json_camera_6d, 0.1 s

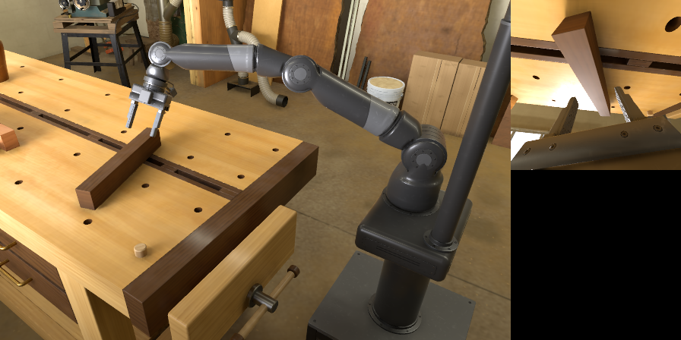R -341 -125 1193, -32 94 11, 94 34 -11, 69. Camera 1585, 0 -84 -55
{"arm": {"position": [-0.341, -0.125, 1.193], "rotation": [0.142, -0.066, 0.988, 0.935, 0.335, -0.112], "gripper": 0.069}}

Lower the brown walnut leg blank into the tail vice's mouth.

{"arm": {"position": [-0.347, -0.112, 1.195], "rotation": [0.146, -0.065, 0.987, 0.934, 0.337, -0.116], "gripper": 0.069}}
